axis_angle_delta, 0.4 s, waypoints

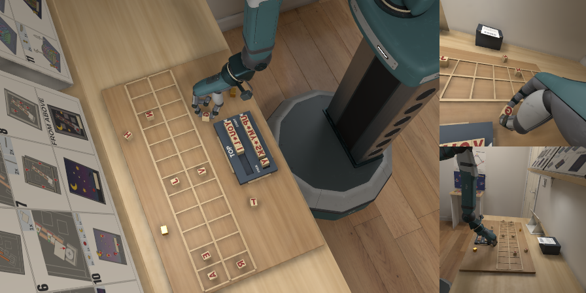R 541 -26 47, 18 30 -94, 85 -53 0, 8, tips 15 29 124, 16 61 125, 6 44 71. Base. Camera 753 526 1206, -17 -35 -92, -92 38 2

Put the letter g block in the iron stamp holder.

position: -1.8 6.4 3.4; rotation: -0.33 0.15 0.93 14.6; gripper: 0.0; thumb: 0.0 0.4 -0.1; index: 0.0 -0.3 -0.1; middle: 0.0 0.0 0.0
base: 0.0 0.0 0.0
